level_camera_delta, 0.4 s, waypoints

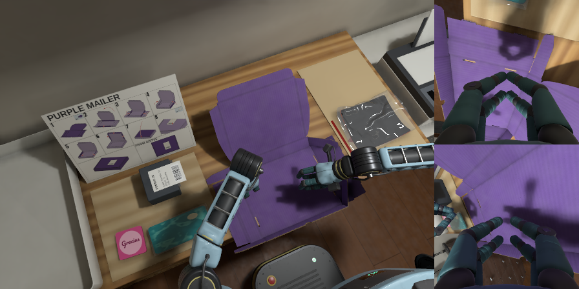R 281 925 243, -53 85 -3, 85 53 3, 11, tips 18 -14 131, 19 13 131, -19 13 131, -19 -13 130. L 83 918 230, 5 100 0, -55 3 83, 0, tips 19 7 132, 19 -7 132, -19 -8 132, -19 6 131. Base. Camera 1030, 0 93 38, 100 0 0

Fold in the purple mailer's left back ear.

R441570495501521500501t500499500i500500500m500501500r500499500 L417518577499448485500t500496498i500506497m500507497r500493497 B500500500
